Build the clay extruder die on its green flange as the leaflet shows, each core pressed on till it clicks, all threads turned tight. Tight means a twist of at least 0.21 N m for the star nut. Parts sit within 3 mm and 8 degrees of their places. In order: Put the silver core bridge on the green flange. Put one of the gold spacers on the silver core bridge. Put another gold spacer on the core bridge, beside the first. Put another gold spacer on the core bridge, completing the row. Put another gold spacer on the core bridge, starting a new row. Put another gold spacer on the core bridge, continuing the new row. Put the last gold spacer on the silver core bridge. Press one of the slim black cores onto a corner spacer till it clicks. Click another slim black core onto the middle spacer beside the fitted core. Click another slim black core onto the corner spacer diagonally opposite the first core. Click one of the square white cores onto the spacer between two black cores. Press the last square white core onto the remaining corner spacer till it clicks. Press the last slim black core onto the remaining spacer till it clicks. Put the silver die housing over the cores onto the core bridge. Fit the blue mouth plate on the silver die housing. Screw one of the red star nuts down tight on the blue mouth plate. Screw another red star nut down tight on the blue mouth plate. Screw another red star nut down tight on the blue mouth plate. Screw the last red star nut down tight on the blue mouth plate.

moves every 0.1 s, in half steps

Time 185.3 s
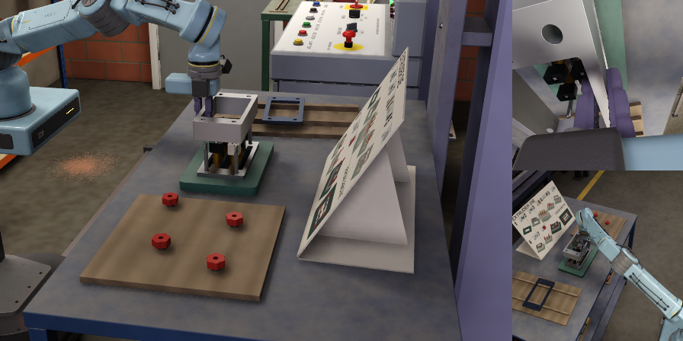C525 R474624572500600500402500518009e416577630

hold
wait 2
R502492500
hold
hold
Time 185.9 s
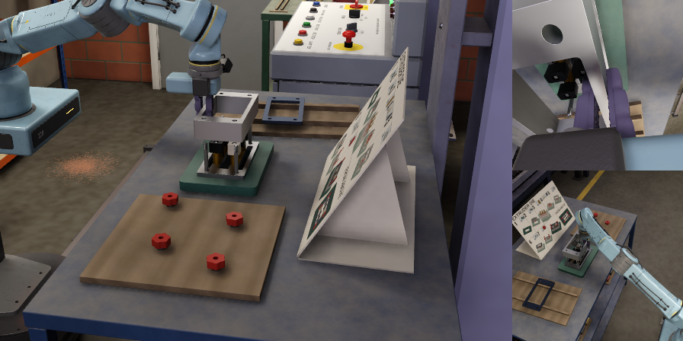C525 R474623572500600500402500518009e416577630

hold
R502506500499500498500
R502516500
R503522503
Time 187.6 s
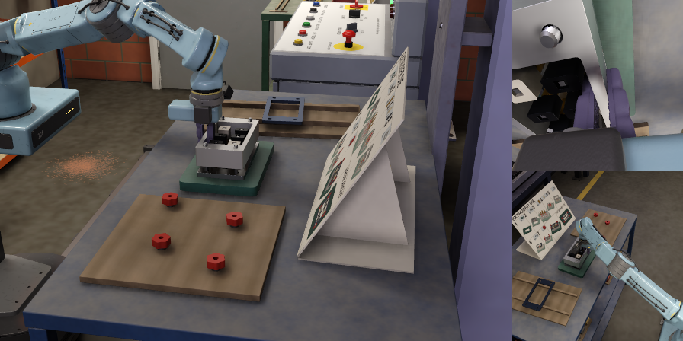C525 R474639572500600500402500518009e419581633

R500516500e506506501
R500504500e502502499
Re500496498
hold
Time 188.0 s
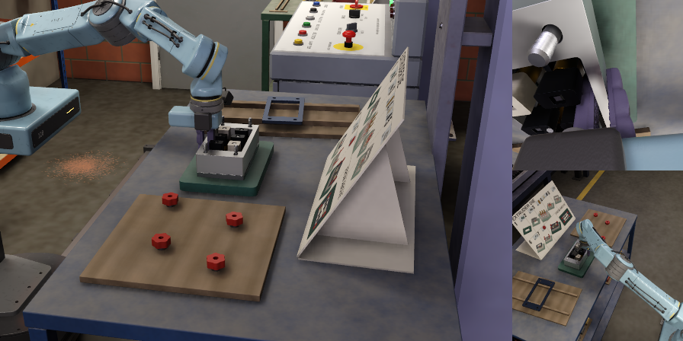C525 R474642572500600500402500518009e420583633

hold
hold
R500500500500500500510
R502500500500500500505
R502498500
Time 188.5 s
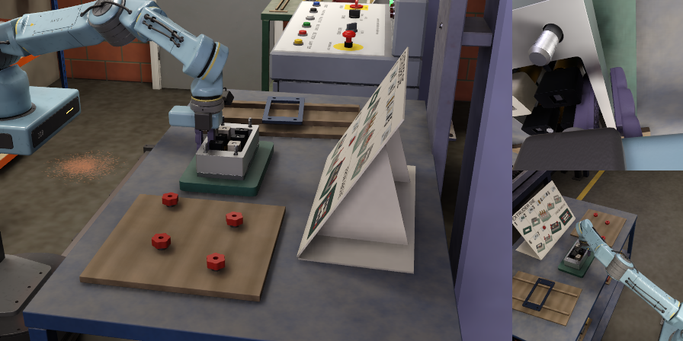C525 R475641572500600500402500518014e420583633

R502494500
R502476500
R500456498
R498432500498498500500
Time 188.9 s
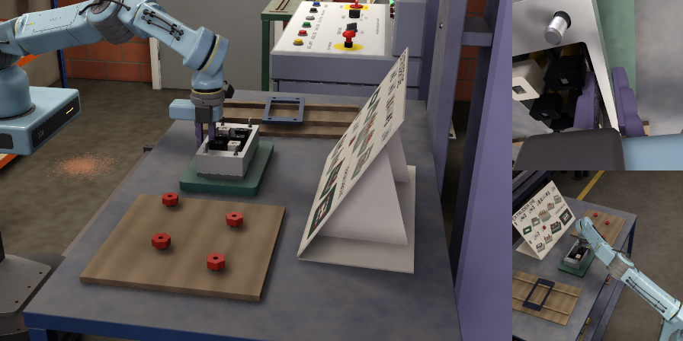C525 R475636572500600500402500518014e419581632

R501418504500492500500
R509418525500472500500
R517434541500448500500
R525462561500426500500
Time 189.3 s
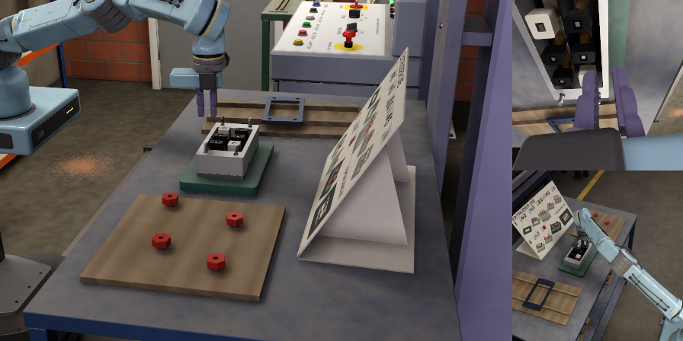C525 R477620577501600499400501497014e417574633

R527492570500414500500
R528514574500410502500
R528522574498408501500
R528526574500406500500
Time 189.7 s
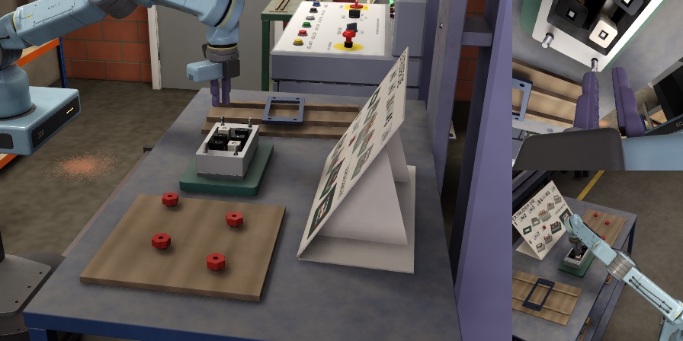C525 R483621593500600499424500435014e418569643

R527526576500406500500
R526526572500408500500
R528526574500408500500e507496539
R528526574500408500500e508500537
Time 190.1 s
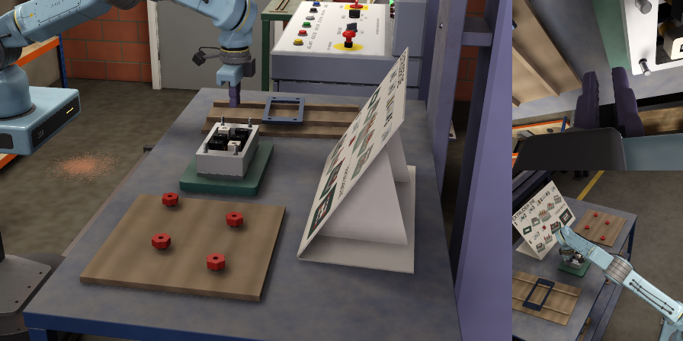C525 R489627609500600500485500401014e420567652

R528526574500408500513e507502530
R528526572498408500500
R528526572498410500500
R528526574500408500500
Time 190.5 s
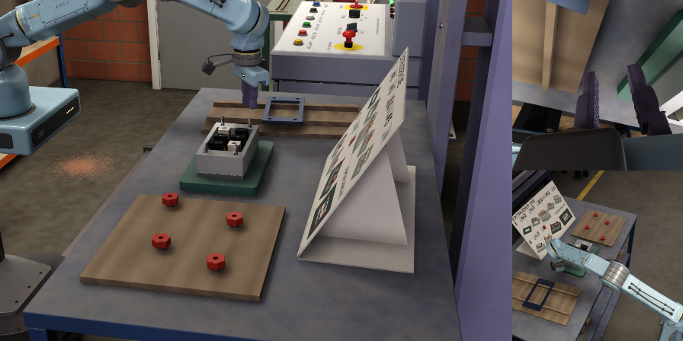C525 R496632625500600499552499415027e422568658

R528526572500408500500
R526524572500410500500
R525524570500414500500
R522520556502430499500
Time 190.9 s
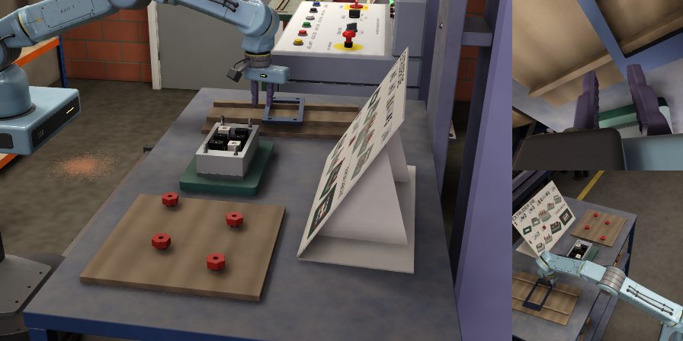C525 R501638641500600499594500467027e424572662

R516514537502450499500
R508506518500474500500
R503502507500492500500
hold
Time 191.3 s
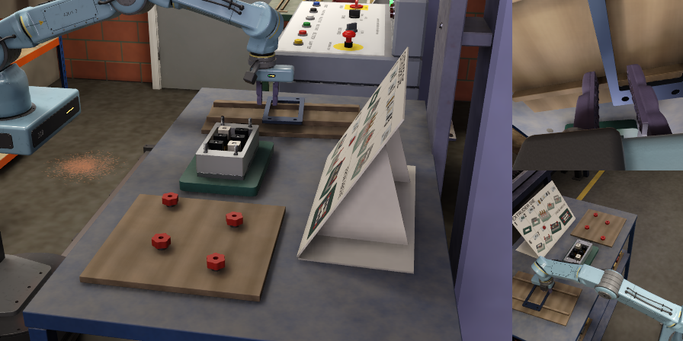C525 R504640646500600500600500490027e425574663

hold
hold
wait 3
R500502500
hold
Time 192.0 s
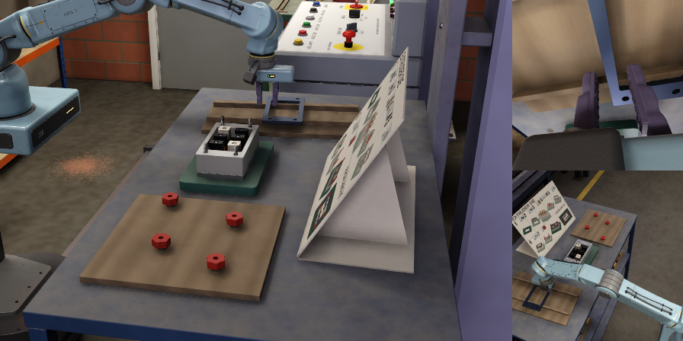C525 R504640646500600500599500489027e425574663

hold
hold
R502514499500500500493
R505528497
R505534497
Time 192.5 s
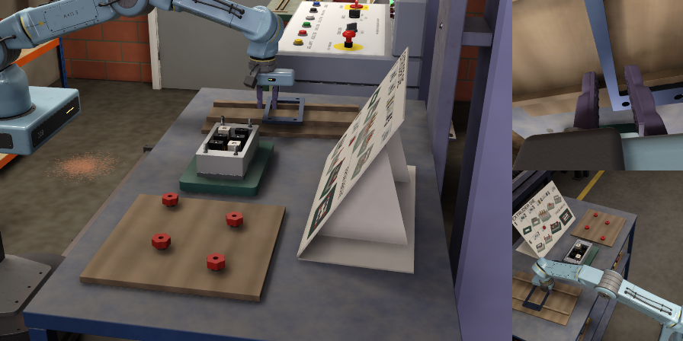C525 R504643645500600500599500490020e426576663

R502530499
R502518500
R504506499
hold
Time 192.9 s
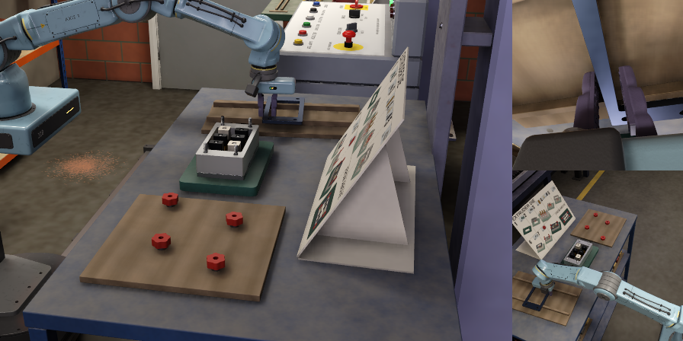C525 R505647645500600500599500489020e427579663

R502500500
hold
R500500500500498500480
hold
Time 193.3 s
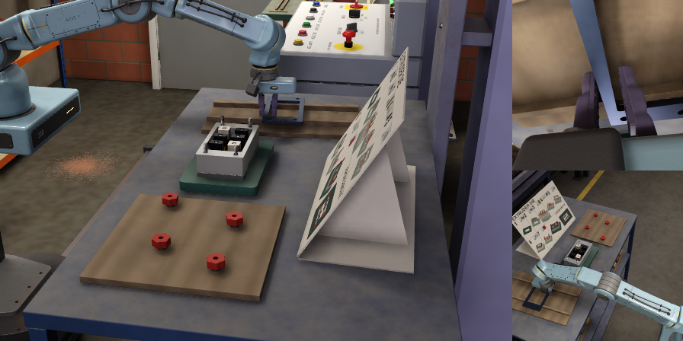C525 R505647645500600500600500490018e427579663

R500500500500500500500
hold
hold
hold
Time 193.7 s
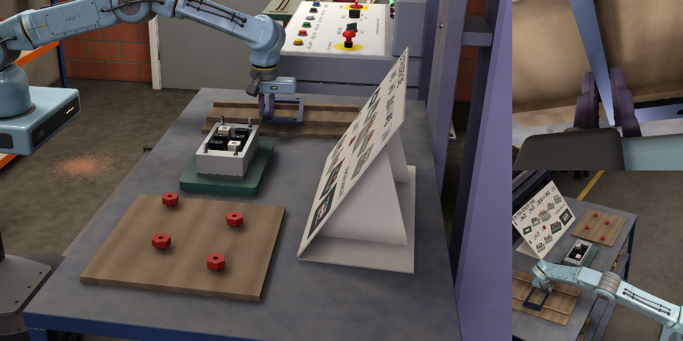C525 R505647645500600500600500490012e427579663

hold
hold
R500490500
R500474500
R500450498
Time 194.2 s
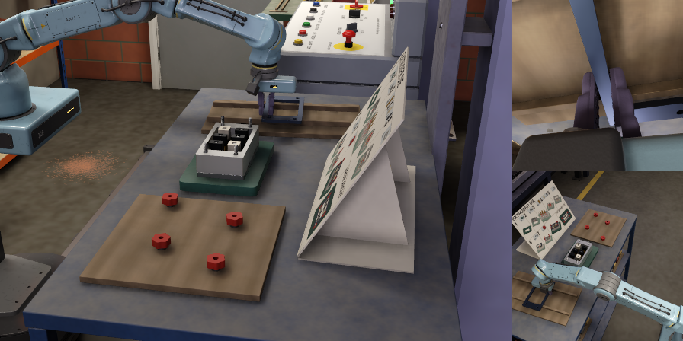C525 R505646645499600500599501490011e427579663

R500428498
R494418482
R483424459500502498500
R471442432
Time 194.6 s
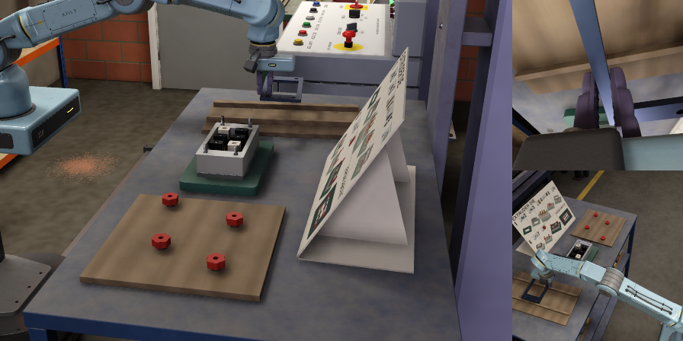C525 R503630641500600500599500490011e424572660

R462468415500504498500e477458466
R461486405
R459494402500504498500
R457498402
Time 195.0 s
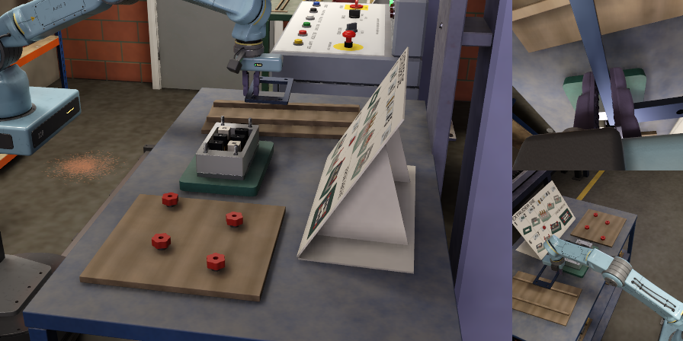C525 R494626621500600500599500487011e419565652

R455500401500504498500
R457500402
R456498399499504498500
R457498402
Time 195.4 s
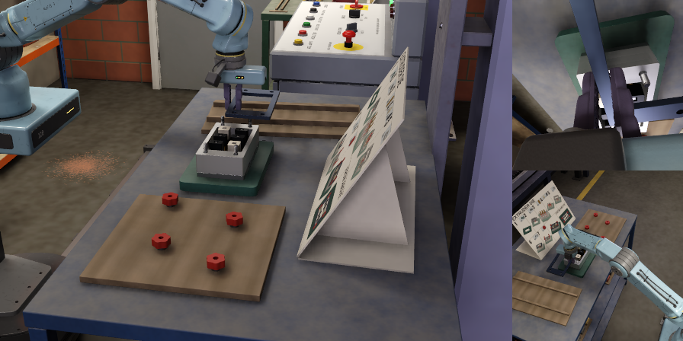C525 R484627599500600500599500485011e414563640

R457498404500502498500
R460500408500504498500
R464498418
R474498436500502498500
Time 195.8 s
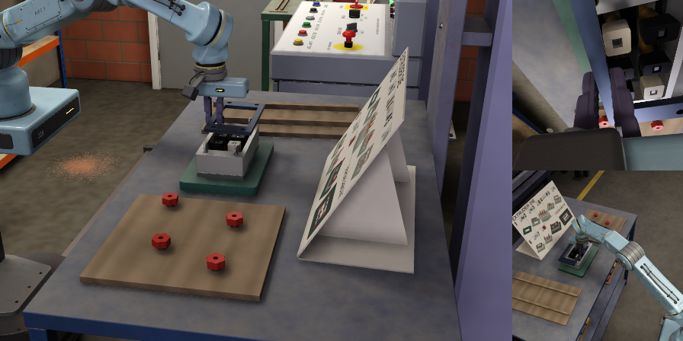C525 R475628580500600500598500482011e410566629

R480498452
R486498470
R494496488
hold
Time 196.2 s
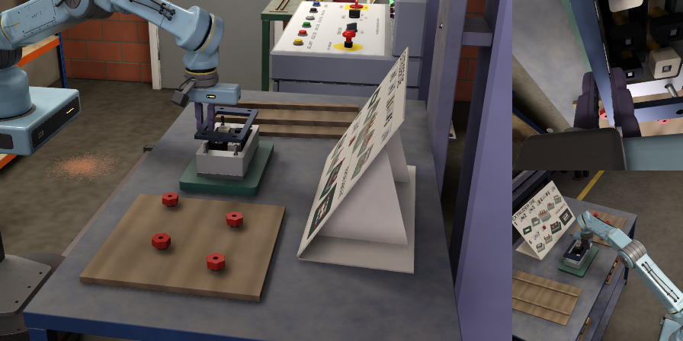C525 R472628573500600500598500482011e409568624

hold
R500496500
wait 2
R502506500501500494500
R502516499502500492500
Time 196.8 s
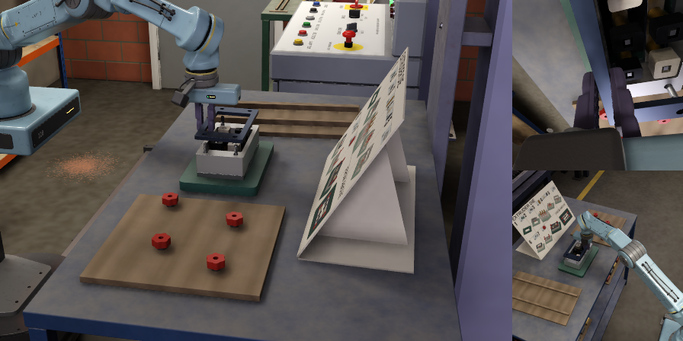C525 R472629573501600500598499482011e408568624

R500520498
R502518500
R500512500500498498500
hold
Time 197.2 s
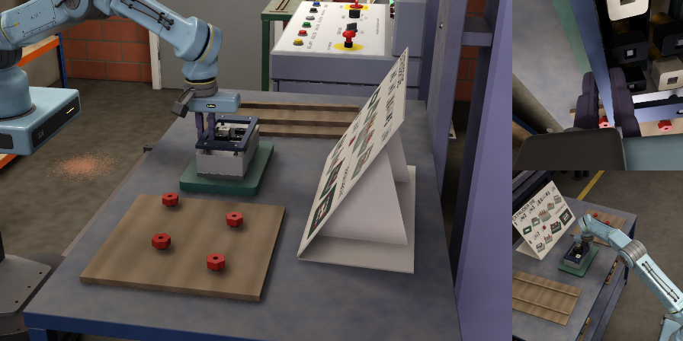C525 R472633573502600501598498482011e408568623

hold
hold
hold
R501502502
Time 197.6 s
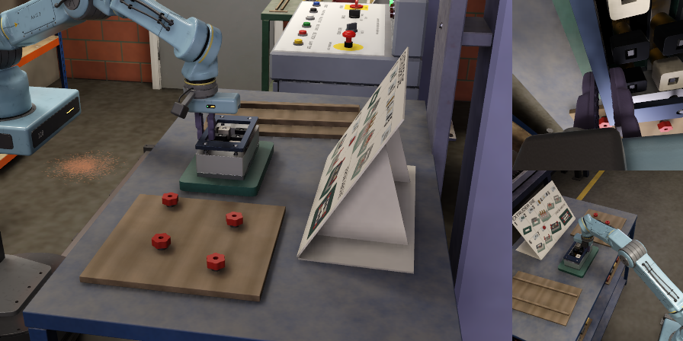C525 R472633573503600501598498483011e408568623

R501510502
R501512502502500500500
R500512500
hold
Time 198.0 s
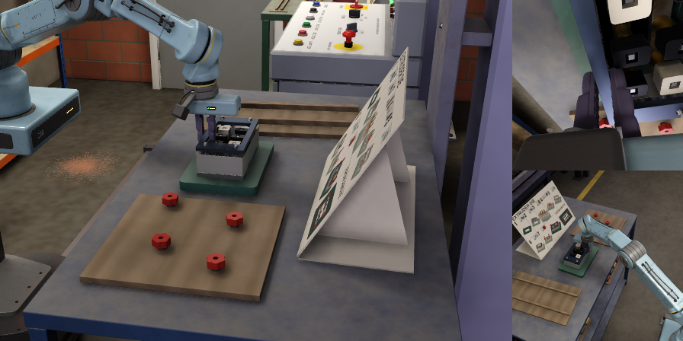C525 R472634573502600501598498483011e409569623

R500514500
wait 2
R502510500502500499500
R502506500
hold
R500506502
R500506500
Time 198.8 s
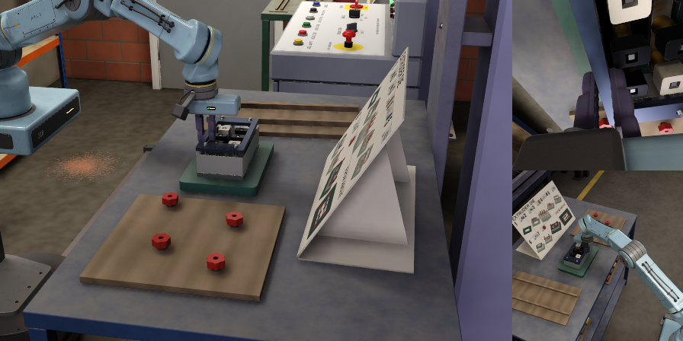C525 R472634573502600501598498483011e409569623

R499506498
hold
R498506500
hold
R500506500
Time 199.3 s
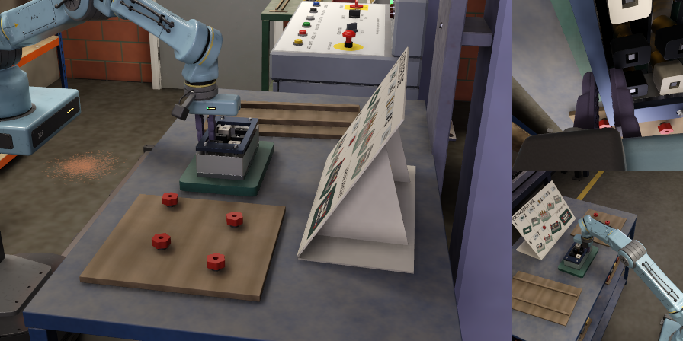C525 R472634573503600501598498483011e408569623

R500510500
R500512500
R500514500
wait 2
R502510500
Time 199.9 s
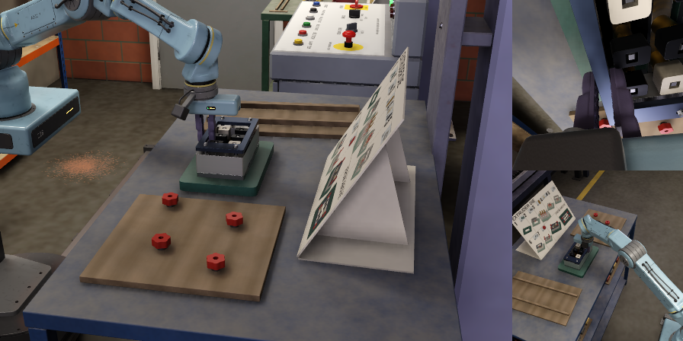C525 R472634573503600501598498483011e409569623

R502506500
hold
R500506502
R500506500
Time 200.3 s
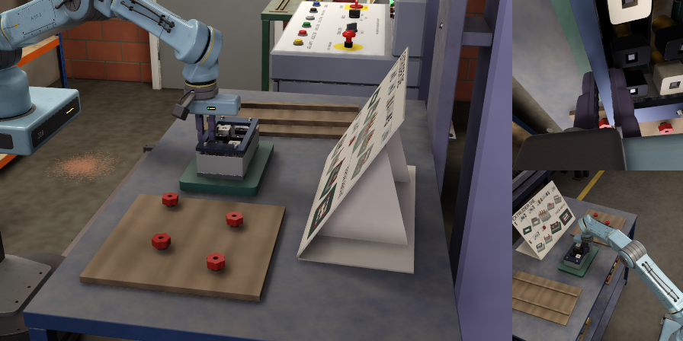C525 R472634573502600501598498483011e409569623

R500506498
R499506498
R498506500
hold
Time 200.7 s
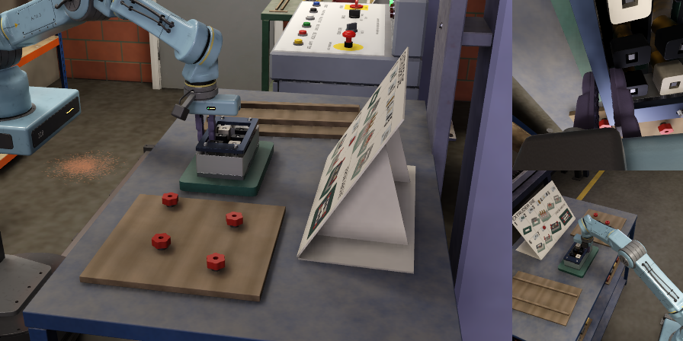C525 R472634573502600501598498483011e408569623

R500506500
R500510500
R500512500
R500514500
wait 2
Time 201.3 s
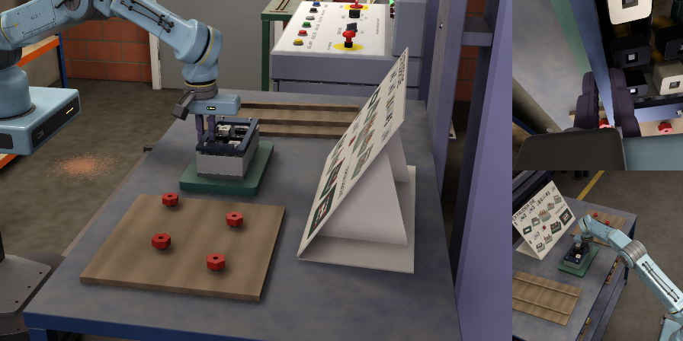C525 R472634573503600501598498483011e409569623

R502510500
R502508500
R502506500
R500506502
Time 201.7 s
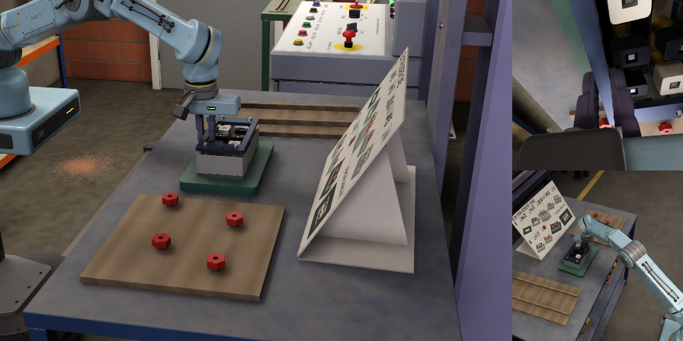C525 R472634573502600501598498483011e409569623

R500506500
R500506498
R499506498
R498506500
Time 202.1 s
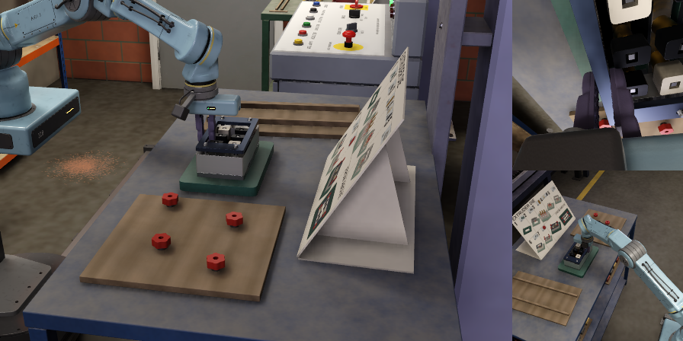C525 R472634573502600501598498483011e409569623

hold
R500508500
R500510500
R500514500
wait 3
R502510500502500499500
R504508501
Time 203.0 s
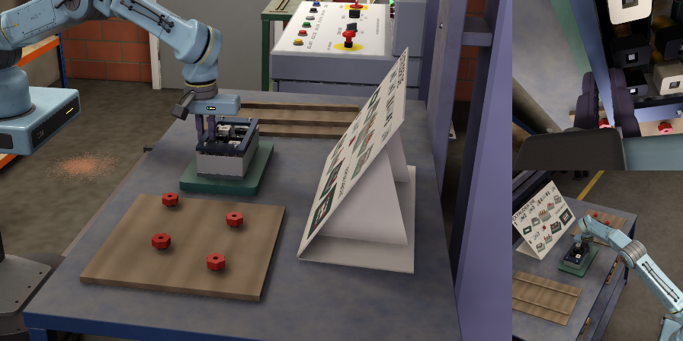C525 R472634573503600501598498483011e409569623

R502506500
R501506502e507500506
R500506500e507502504
R500506498e503504495
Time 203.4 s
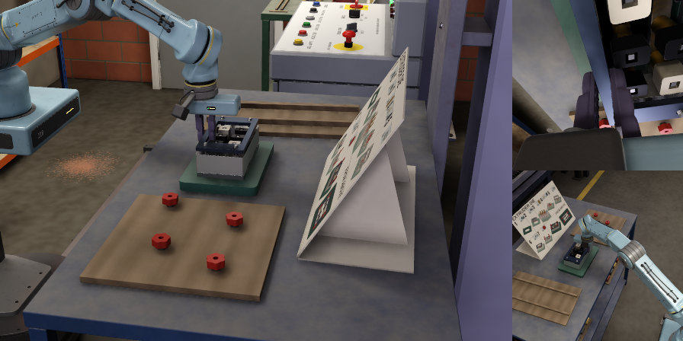C525 R472634573502600501598498483011e409569624

R499506498
R498506500
hold
R500508500
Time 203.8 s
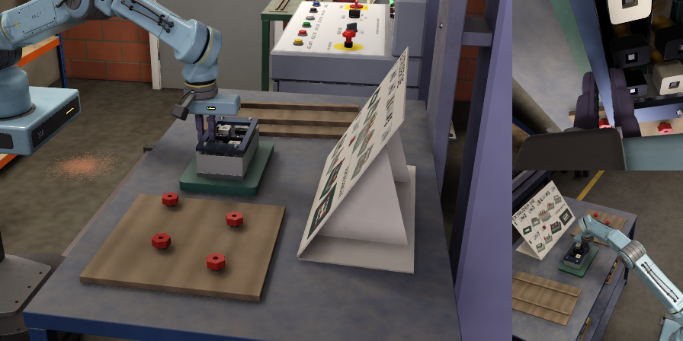C525 R472634573503600501598497483011e409569624

R500510500
R500514500
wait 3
R502510500
R502508500
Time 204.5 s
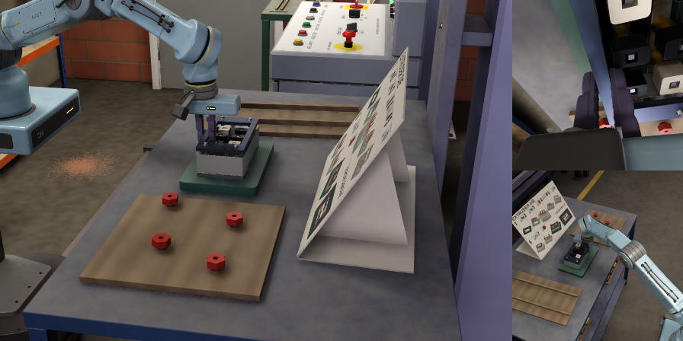C525 R472634573502600501598498483011e409569624

R502506500
R500506502
R500506500
R500506498
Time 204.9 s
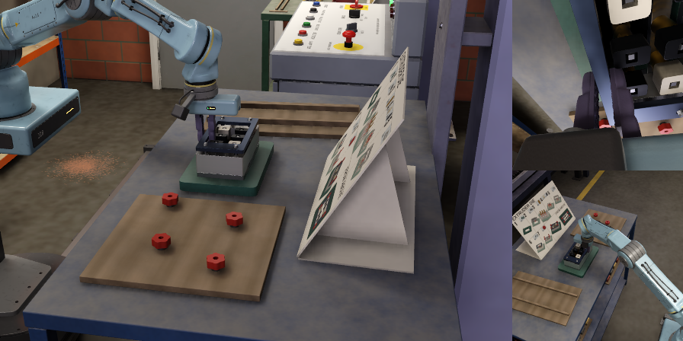C525 R472634573503600501598498483011e409569624

R499506498
R498506500
hold
R500508500
R500510500
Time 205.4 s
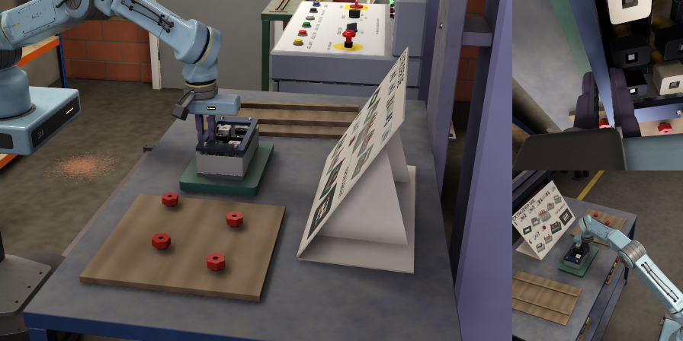C525 R472634573503600501598497483011e409569624

R500514500
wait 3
R500498500
R500482500
R500466500
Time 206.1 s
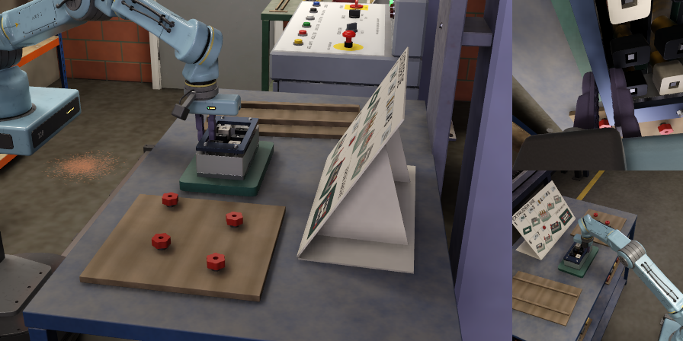C525 R472633573502600502598498483011e409569624

R500460500
R500474498
hold
hold
